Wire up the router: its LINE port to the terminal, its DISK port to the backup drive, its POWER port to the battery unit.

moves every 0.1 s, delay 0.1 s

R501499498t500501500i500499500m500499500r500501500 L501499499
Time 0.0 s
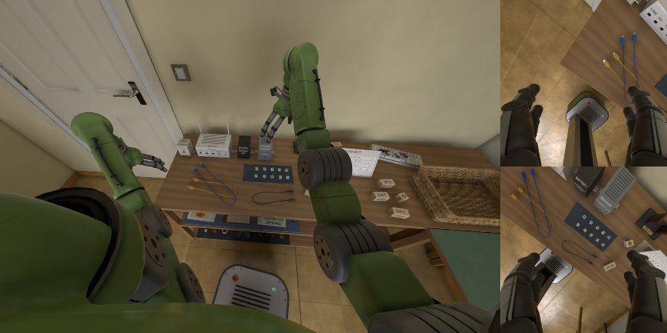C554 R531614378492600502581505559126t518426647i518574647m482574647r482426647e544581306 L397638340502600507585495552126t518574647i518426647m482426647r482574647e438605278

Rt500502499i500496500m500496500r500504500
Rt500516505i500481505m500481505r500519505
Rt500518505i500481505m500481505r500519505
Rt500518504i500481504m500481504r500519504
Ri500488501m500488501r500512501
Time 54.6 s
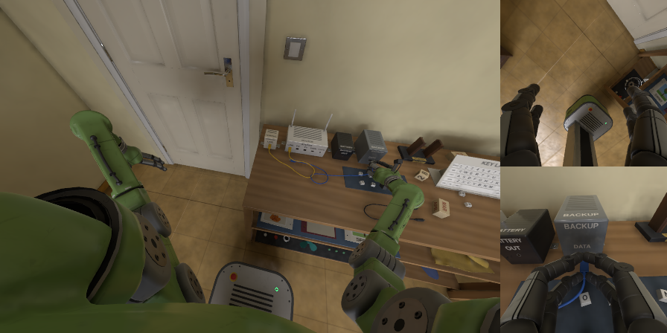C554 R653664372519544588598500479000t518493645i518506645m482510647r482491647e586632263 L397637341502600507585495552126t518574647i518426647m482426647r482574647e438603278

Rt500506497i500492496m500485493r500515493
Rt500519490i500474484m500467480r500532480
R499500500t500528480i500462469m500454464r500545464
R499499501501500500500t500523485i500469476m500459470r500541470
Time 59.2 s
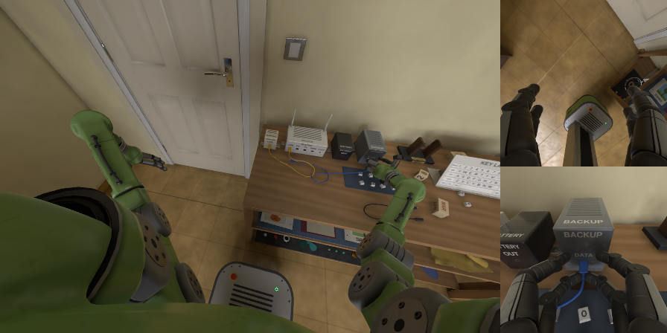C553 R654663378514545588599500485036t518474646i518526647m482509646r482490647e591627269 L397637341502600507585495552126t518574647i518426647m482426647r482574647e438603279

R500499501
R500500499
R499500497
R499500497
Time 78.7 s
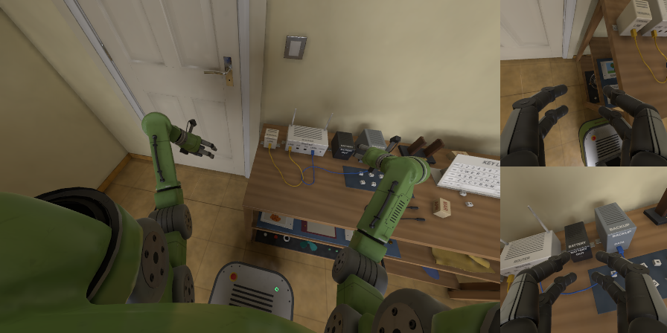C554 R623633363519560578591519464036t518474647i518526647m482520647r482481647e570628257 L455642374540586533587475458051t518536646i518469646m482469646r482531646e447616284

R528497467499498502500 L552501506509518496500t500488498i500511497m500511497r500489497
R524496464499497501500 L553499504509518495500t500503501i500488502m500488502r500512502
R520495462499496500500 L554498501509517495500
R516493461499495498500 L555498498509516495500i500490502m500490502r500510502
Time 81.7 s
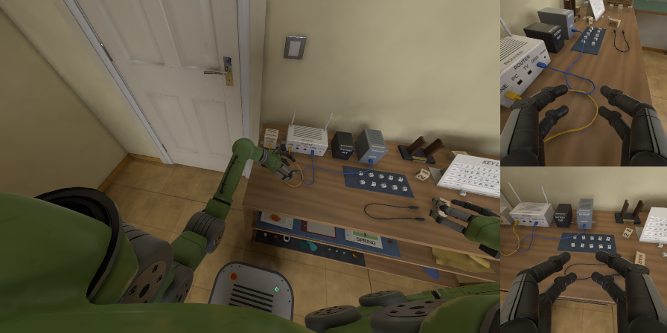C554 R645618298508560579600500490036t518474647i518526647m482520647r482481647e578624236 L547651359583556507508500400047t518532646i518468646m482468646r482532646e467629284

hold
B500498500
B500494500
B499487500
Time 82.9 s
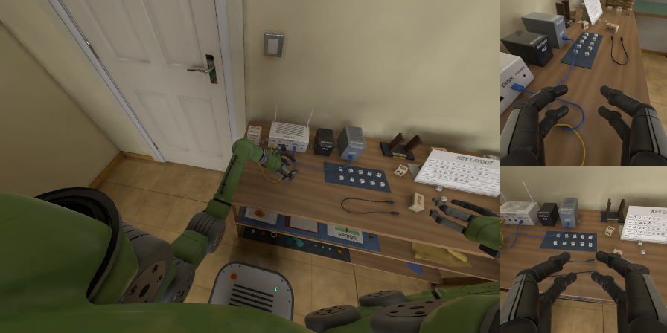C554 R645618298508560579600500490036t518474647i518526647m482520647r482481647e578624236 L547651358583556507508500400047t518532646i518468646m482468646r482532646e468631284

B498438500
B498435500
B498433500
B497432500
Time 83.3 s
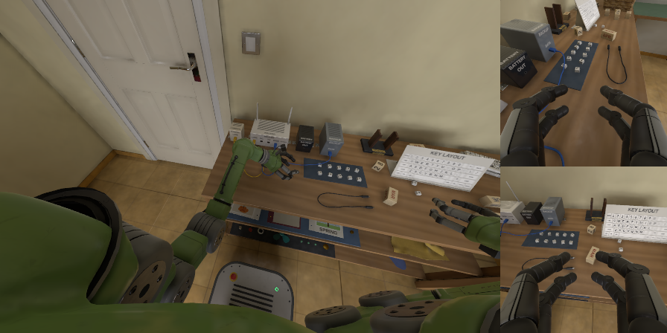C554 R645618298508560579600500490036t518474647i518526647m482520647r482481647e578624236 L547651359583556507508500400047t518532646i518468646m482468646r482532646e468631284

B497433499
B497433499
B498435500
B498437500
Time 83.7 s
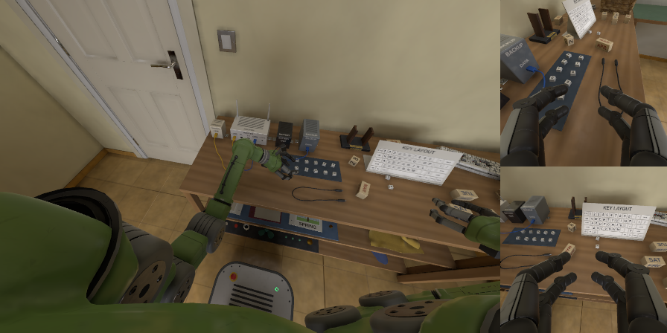C554 R645618298508560580600500490036t518474647i518526647m482520647r482481647e578624236 L547651359583556507508500400047t518532646i518468646m482468646r482532646e467631284

B498440500
B498444500
B498449500
B498454499
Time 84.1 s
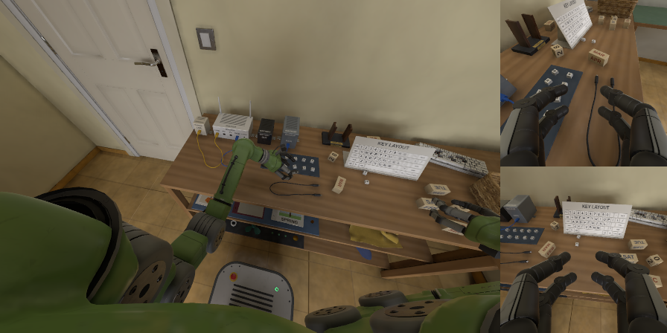C554 R645619298508560579600500490036t518474647i518526647m482520647r482481647e577624236 L547651359582556507508500400047t518532646i518468646m482468646r482532646e467631284

B499459499
B499465500
B499472500
B499479500
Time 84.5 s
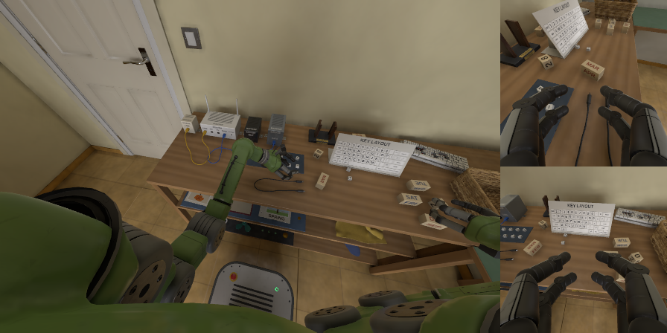C554 R645618298508560580600500490036t518474647i518526647m482520647r482481647e577624236 L546651359582556507508500400047t518532646i518468646m482468646r482532646e467631284

B500486500
R497498499 B500493500
hold
hold
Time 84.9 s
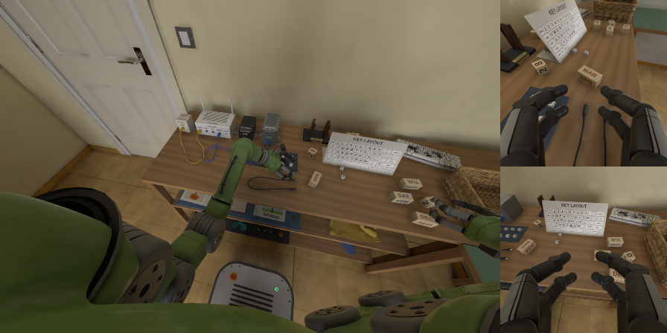C554 R645618298508560580600500490036t518474647i518526647m482520647r482481647e577624236 L546651359582556507508500400047t518532646i518468646m482468646r482532646e467631284

hold
hold
hold
hold
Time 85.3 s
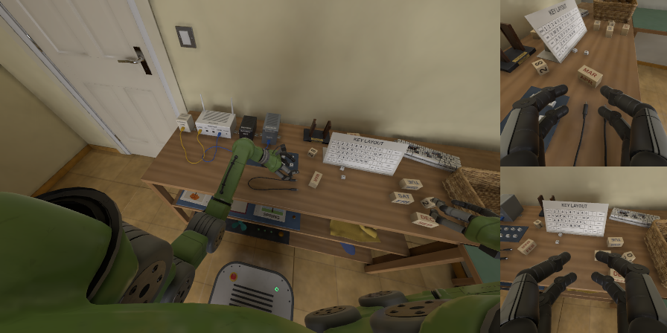C554 R645618298508560579600500490036t518474647i518526647m482520647r482481647e578624236 L547651359583556506508500400047t518532646i518468646m482468646r482532646e468631284

hold
hold
L502510498501500495500t500497500i500504500m500504500r500496500
L505523497501499490500t500491500i500509500m500509500r500491500
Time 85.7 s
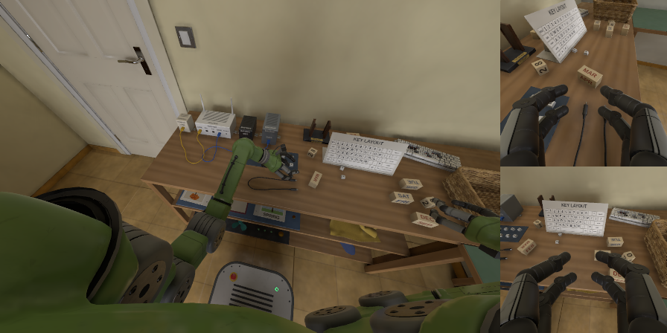C554 R645618298508560579600500490036t518474647i518526647m482520647r482481647e578624236 L548652358584554507508500400047t518531646i518469646m482469646r482531646e467632284

L506533497501498486500t500497500i500506499m500506499r500494499
L507536497501498485500t500485496i500522493m500522493r500478493
L505530498501498490500t500498500i500503500m500503500r500497500
L502519499501499496500t500497501i500501502m500501502r500499502
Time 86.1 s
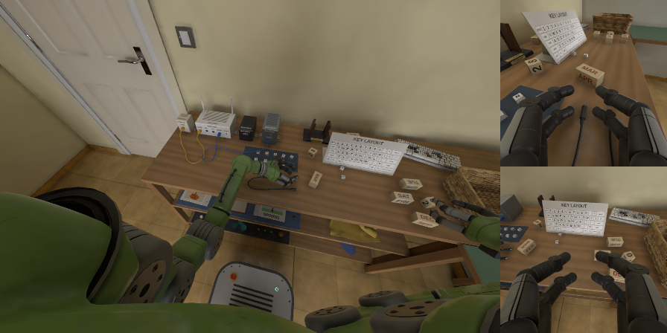C554 R645618298508560579600500490036t518474647i518526647m482520647r482481647e578624236 L551665358592539509510499400022t518521645i518483644m482483644r482517644e466637280

L501513499t500494499i500507499m500507499r500493499
L501511499t500481492i500527488m500527488r500473488
Lt500501501i500497501m500497501r500503501
L499502499
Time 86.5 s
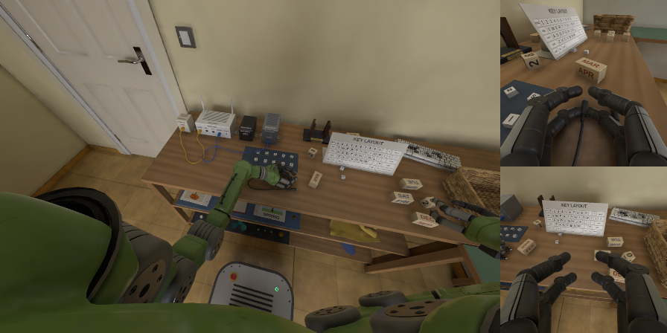C554 R645618298508560580600500490036t518474647i518526647m482520647r482481647e578624236 L552670358592537509510500401000t518510642i518496640m482489643r482511643e466638280

Lm500487504r500513504
Lr500508502
Lr500506501
Lt500497500i500503500m500501501r500499501
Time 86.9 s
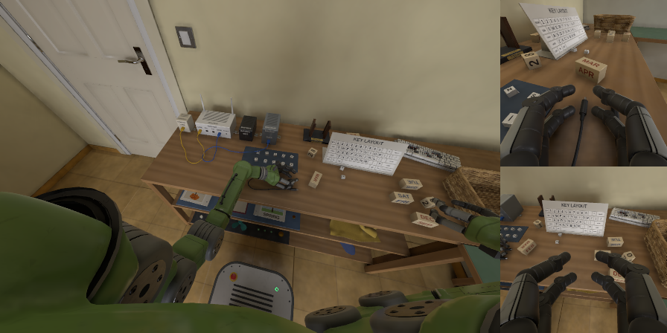C554 R645618298508560579600500490036t518474647i518526647m482520647r482481647e578624236 L552670358592538510510500401026t518521647i518479647m482478647r482521647e466638280

Lt500494500i500505500m500504500r500496500
Li500505500m500505500r500495500
Lt500494500i500505500m500506500r500494500
Lt500494500i500505500m500506500r500494500
Lt500494500i500505500m500506500r500494500
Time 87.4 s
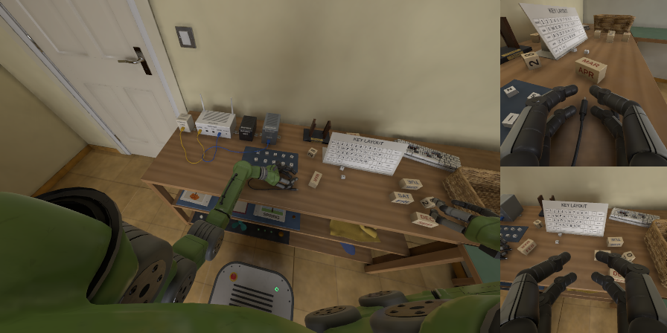C554 R645618298508560579600500490036t518474647i518526647m482520647r482481647e578624236 L552670358592538510510500401015t518515647i518484647m482482647r482518647e466638280

Lt500494500i500505500m500507499r500493499
Lt500494500i500505500m500507499r500493499
Lt500495500i500506500m500506500r500493500
Li500506500m500501500r500498500
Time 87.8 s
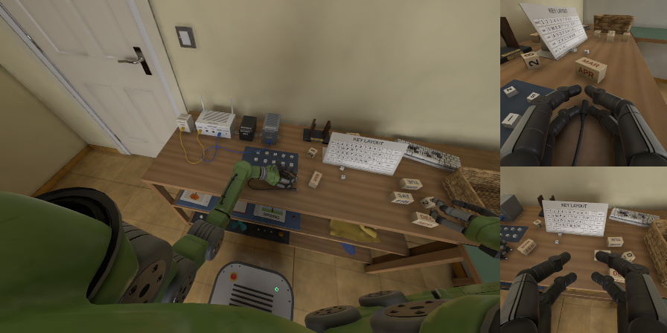C554 R645618298508560579600500490036t518474647i518526647m482520647r482481647e578624236 L552670358592538509510500401002t518507647i518490647m482488647r482514647e466638280

L499501500t500498499i500503498m500504498r500495498
Lt500492496i500511494m500512494r500487494
Lt500496498i500504497m500507497r500492497
Lr500493497
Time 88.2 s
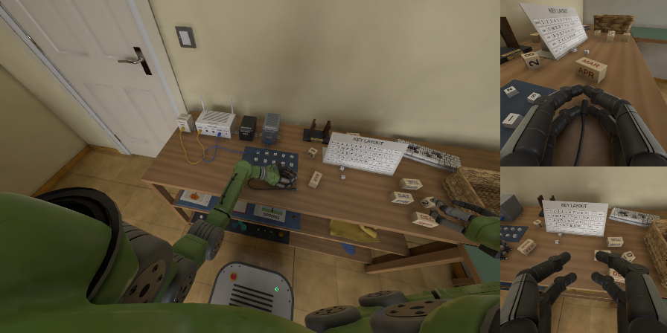C554 R645618298508560579600500490036t518474647i518526647m482520647r482481647e578624236 L552670358592538509510500401000t518505647i518493646m482489647r482513648e466638281

hold
hold
hold
Lt500498498
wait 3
L494487502500498503500
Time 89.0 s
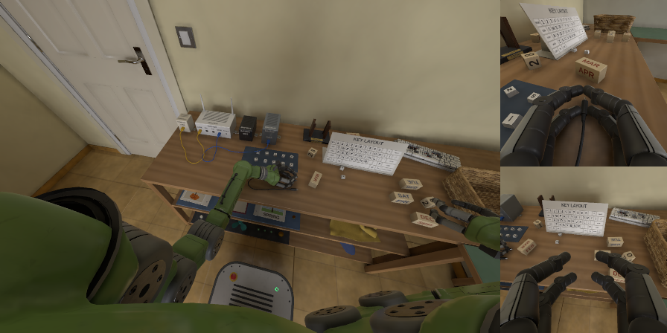C554 R645618298508560579600500490036t518474647i518526647m482520647r482481647e578624236 L552670358592538509510500401000t518505646i518492646m482489647r482513647e466638281

L488473505499496507500
L479461511499494510500
L470460514498491511500
L461469519498487509500
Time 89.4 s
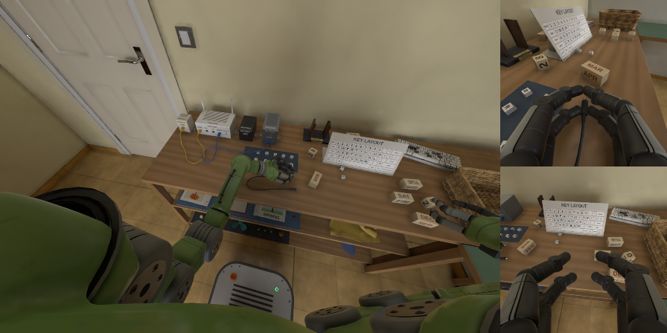C554 R645618298508560579600500490036t518474647i518526647m482520647r482481647e578624236 L547661360588545514516500401000t518505646i518492646m482489647r482513647e465636279

L454481522498485506500
L450491523499484503500
L449494523499483502500
L449497523499482502500
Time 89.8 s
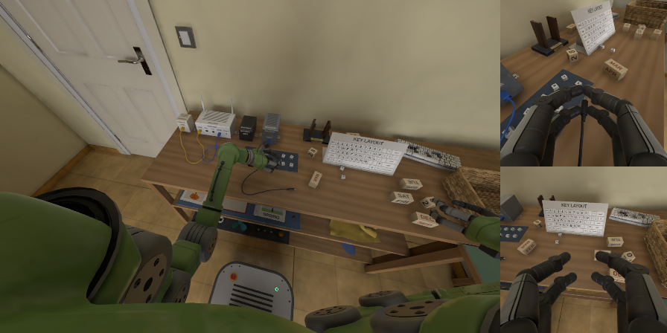C554 R645618298508560580600500490036t518474647i518526647m482520647r482481647e578624236 L528652370579554530535500406000t518505646i518492646m482489647r482513647e461634278

L449498524500482502500
L452498524500482501500i500503499
L458499524500481501500
L465501522500480500500
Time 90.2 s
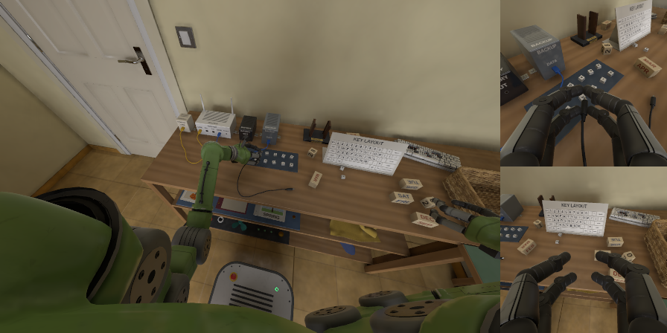C554 R645618298508560580600500490036t518474647i518526647m482520647r482481647e578624236 L507651380568556548558500419000t518505646i518492646m482489647r482513647e458634276

L471502521500479500500
L477502520500479500500
L482503519501480500500
L486504519501480500500
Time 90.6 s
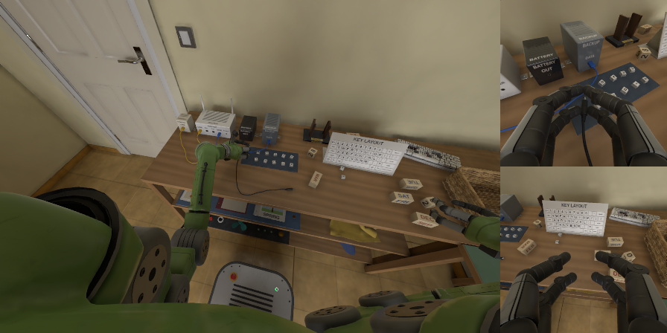C554 R645618298508560579600500490036t518474647i518526647m482520647r482481647e578624236 L494652390551556565579499439000t518505646i518492646m482489647r482513647e457634275

L488504518501480500500
L491505518502480500500
L493505518502479500500
L494505517502479500500
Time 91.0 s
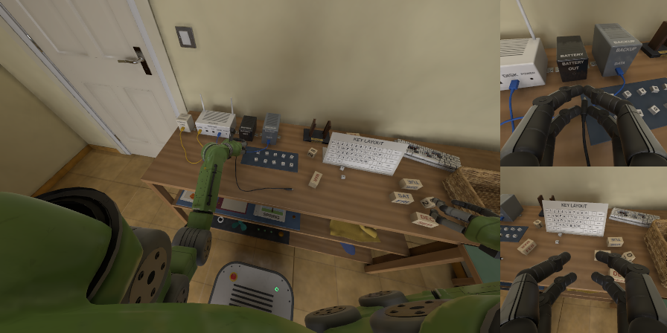C554 R645618298508560579600500490036t518474647i518526647m482520647r482481647e578624236 L488654399531555577593499463000t518505646i518492646m482489647r482513647e459635275

L493506517502480500500
L494509518503481500500
L495513519506481500500
L498524519511486500500
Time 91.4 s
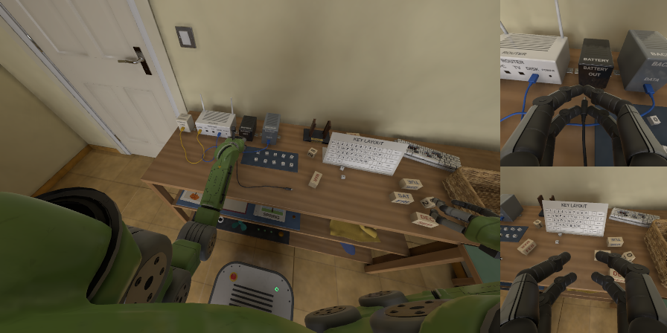C554 R645618298508560579600500490036t518474647i518526647m482520647r482481647e578624236 L485657407508553584600500491000t518505646i518492646m482489647r482513647e462634280

L501532517514492500500
L502531510511497500500
L503522503506500500500
L501512499
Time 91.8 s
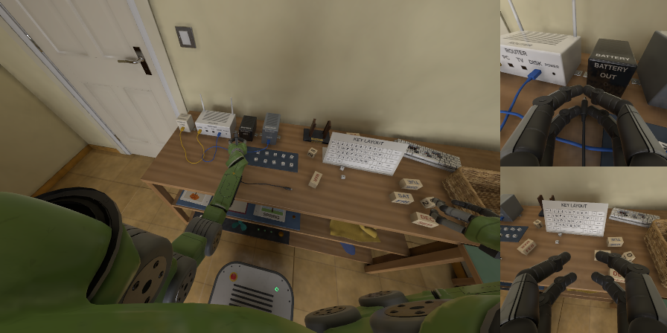C554 R645618298508560579600500490036t518474647i518526647m482520647r482481647e578624236 L484667414495540592600500506000t518505646i518492646m482489647r482513647e465637283

L500504499501500500500
hold
hold
hold
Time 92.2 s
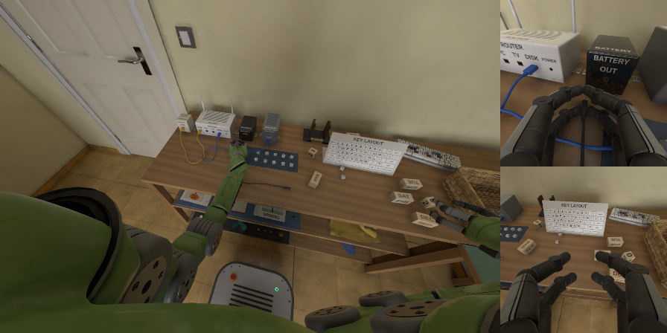C554 R645618298508560580600500490036t518474647i518526647m482520647r482481647e578624236 L485670414495537593600500505000t518505646i518492646m482489647r482513647e465638283

Lt500500499i500501499m500504498r500495498
Lt500507500i500495500m500498499r500500499
Lt500513501i500490501m500493500r500504500
Lt500512501i500489501m500493500r500506500
Lm500493501r500506500
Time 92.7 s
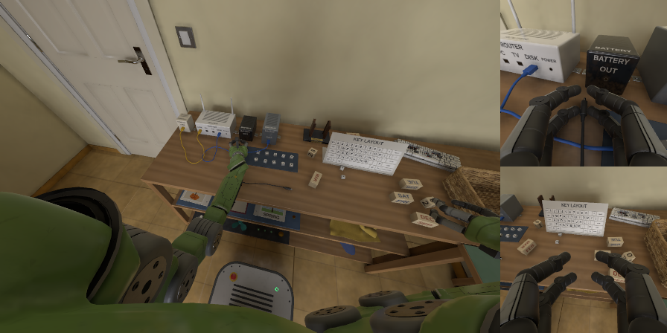C554 R645618298508560579600500490036t518474647i518526647m482520647r482481647e578624236 L485670414495537593600500505012t518514646i518486646m482486646r482514646e465638283

Lm500494501r500506500
Li500499500m500495501r500505500
Lm500495501
hold
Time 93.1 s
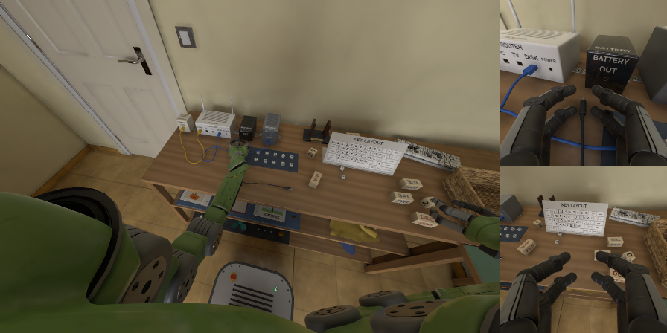C554 R645618298508560579600500490036t518474647i518526647m482520647r482481647e578624236 L485670414495537593600500505022t518519647i518481647m482482646r482520646e465638283

Lr500501501
Lr500499501
Lr500498500
L499501499
L498501495r500497500
L498501489
L498501489m500499501r500499500
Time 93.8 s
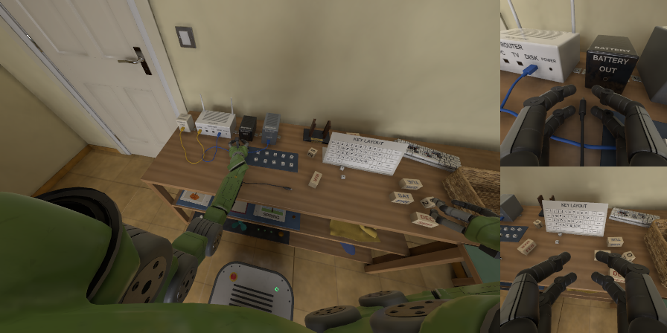C554 R645618298508560579600500490036t518474647i518526647m482520647r482481647e578624236 L485670413495537593600500505022t518519647i518481647m482480647r482519647e465638282

hold
Lm500501500
hold
Lt500499500i500502500m500502499r500499500
Lt500495500i500505500m500506499r500495500
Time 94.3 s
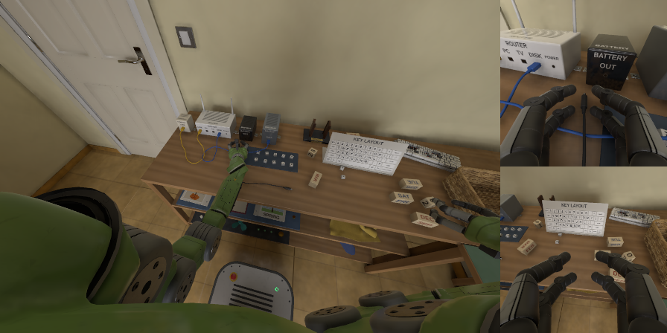C554 R645618298508560579600500490036t518474647i518526647m482520647r482481647e578624236 L484670411495537593600500505022t518519647i518481647m482479647r482518647e464639280

Li500505500
Lt500495500i500506500r500495500
Lt500495500i500506500m500505500r500495500
Lt500495500i500506500m500505500r500494500
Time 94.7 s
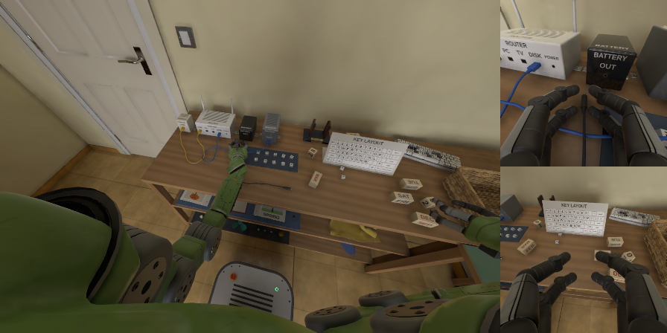C554 R645618298508560579600500490036t518474647i518526647m482520647r482481647e578624236 L484670411495537593600500505011t518513647i518487647m482484646r482514647e464639280

Lt500495500i500506500m500505500r500494500
Lt500495500i500506500m500505500r500493499
Lt500495500i500505500m500505500r500493499
Lt500496500m500505500
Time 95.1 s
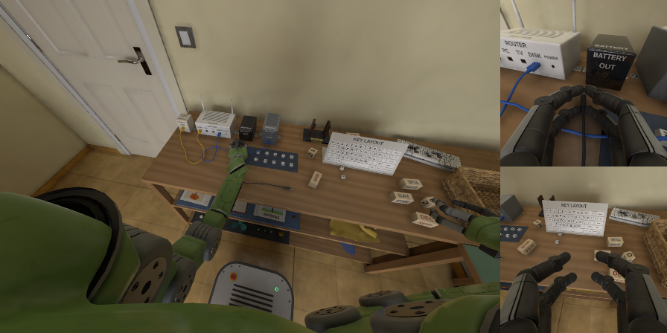C554 R645618298508560579600500490036t518474647i518526647m482520647r482481647e578624236 L484670411495537593600500505000t518507647i518493647m482489647r482510648e464639280

Lt500497498i500505497m500505498r500494497
Li500506496m500505497r500493496
hold
Lt500493497i500511495m500511495r500487495
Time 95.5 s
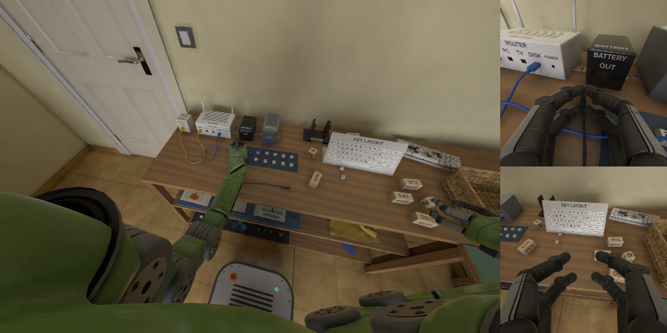C554 R645618298508560579600500490036t518474647i518526647m482520647r482481647e578624236 L484670411495537593600500505000t518507646i518494646m482489647r482509647e464639280

Lt500488495i500518492m500518493r500481492
L499500499t500486494i500520490m500520491r500479490
L500493498500501500500t500487494
L501484498500503500500
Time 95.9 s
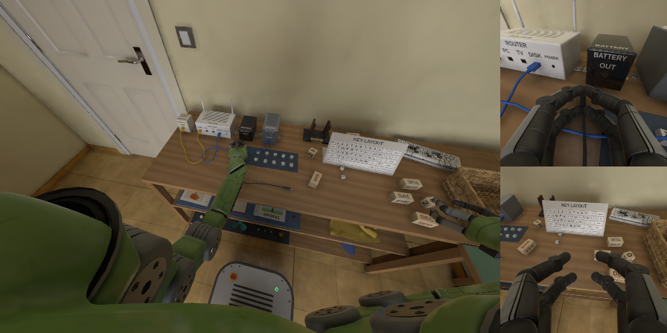C554 R645618298508560579600500490036t518474647i518526647m482520647r482481647e578624236 L484670411495538593600500505000t518506646i518495646m482490647r482507647e464639280

L504480496500509500500
L508484493500515500500
L510489492500516500500
L509493494501514500500
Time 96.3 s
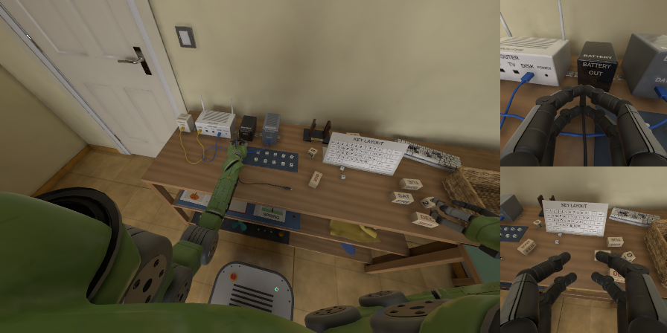C554 R645618298508560579600500490036t518474647i518526647m482520647r482481647e578624236 L488663409509538592600500490000t518505646i518495646m482490647r482507647e462638277

L505496496501510500500
hold
L500499499
hold
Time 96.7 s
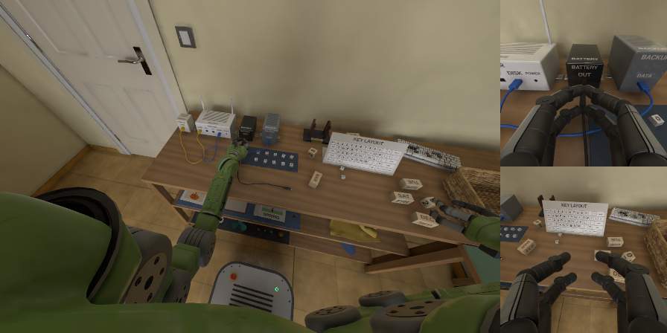C554 R645618298508560579600500490036t518474647i518526647m482520647r482481647e578624236 L490662407519537591598500479000t518505646i518495646m482490647r482507647e461637275

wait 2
Lt500504499i500497500m500515494r500484493
Lm500512495r500487495
Lt500504499
Lt500506500i500497500r500487494
Lt500507501i500497500
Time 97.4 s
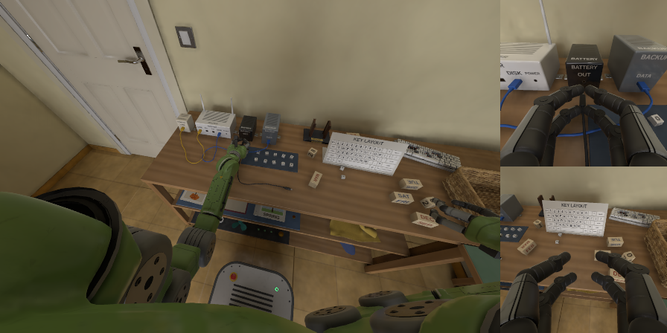C554 R645618298508560579600500490036t518474647i518526647m482520647r482481647e578624236 L490662407519537591598500479001t518509645i518493646m482490647r482508647e461637275

Lt500507501i500497500
Lt500508501i500497500m500508497r500491497
hold
hold
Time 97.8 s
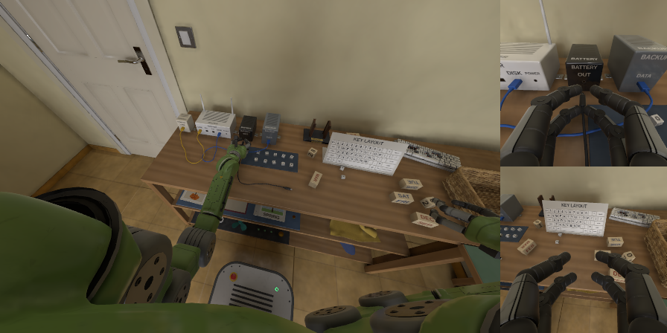C554 R645618298508560579600500490036t518474647i518526647m482520647r482481647e578624236 L490662407519537591598500479012t518518646i518490646m482490647r482508647e461637275

hold
hold
Lt500505500i500497500
hold
hold
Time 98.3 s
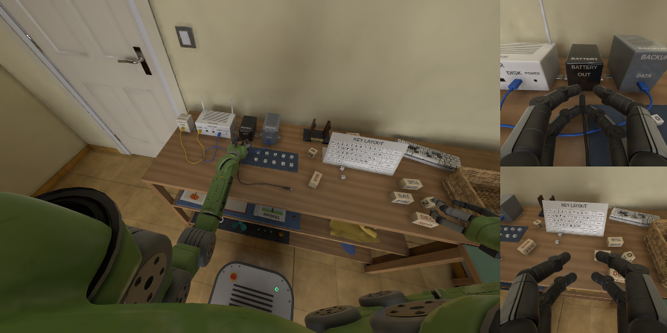C554 R645618298508560579600500490036t518474647i518526647m482520647r482481647e578624236 L490662407519537591598500479018t518522647i518488646m482490647r482508648e461637275

Li500497500
Li500496500
hold
hold
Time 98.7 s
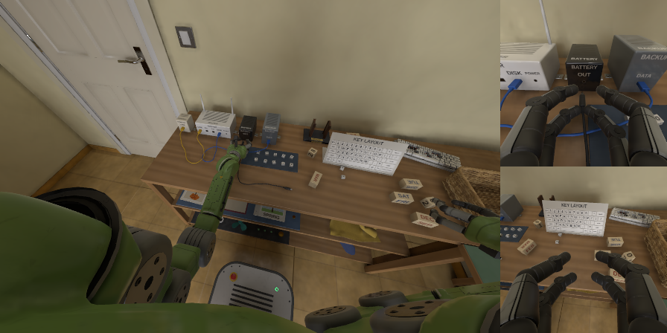C554 R645618298508560579600500490036t518474647i518526647m482520647r482481647e578624236 L490662407519537591598500479027t518526647i518484646m482490647r482508648e461637275

hold
hold
L501500507500501499500
L504501515
L504501517500501500500
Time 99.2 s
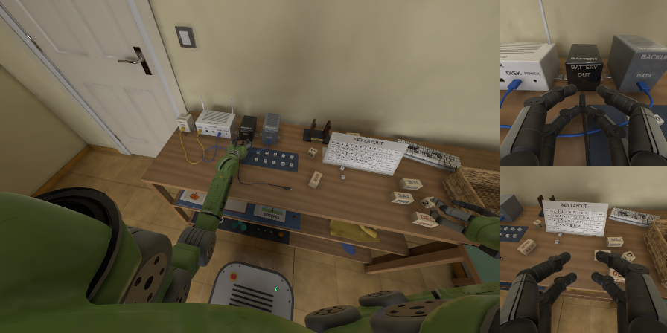C554 R645618298508560580600500490036t518474647i518526647m482520647r482481647e578624236 L490662409520537591598500478028t518526647i518482646m482490647r482508648e461637277

L503500515
L502499511500501500500
L501499507
L500499505
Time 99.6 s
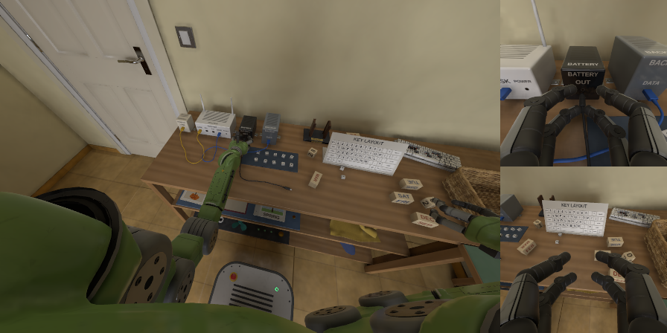C554 R645618298508560579600500490036t518474647i518526647m482520647r482481647e578624236 L492663415521537590597500477028t518526647i518482646m482490647r482508648e462635283

L500499505
L501499504
L501500504
hold
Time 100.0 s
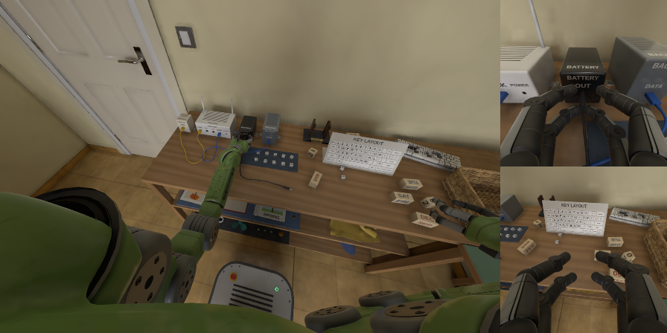C554 R645618298508560580600500490036t518474647i518526647m482520647r482481647e578624236 L493663417521537590597500477028t518526647i518482646m482490647r482508648e463635286

hold
hold
L500497504i500496500
L500497506
